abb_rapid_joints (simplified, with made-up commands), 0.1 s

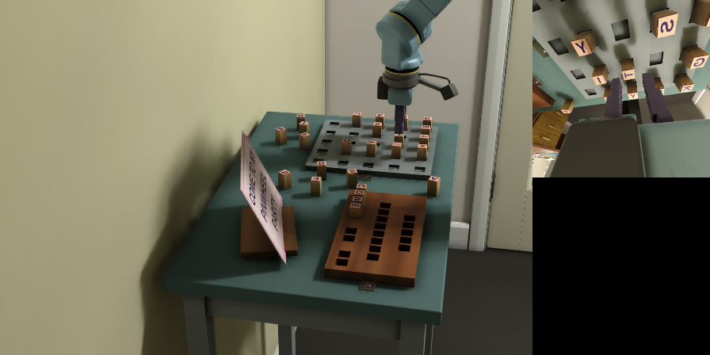R joints -2 35 -21 108 5 47 -42, 535 -109 881, 0 0 -100, 1 -100 0, 27. Torso joints 469. Camera 405 1307 1516, 24 -85 -47, -97 -25 -4
MoveAbsJ [-2.3,34.5,-20.9,107.8,5.4,47.4,-41.6], v10, fine, tool0;
g_MoveTo 27.0;
Set_torso [469.0];

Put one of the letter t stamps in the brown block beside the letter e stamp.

MoveAbsJ [-2.1,35.1,-20.5,108.0,5.9,46.5,-41.7], v30, fine, tool0;
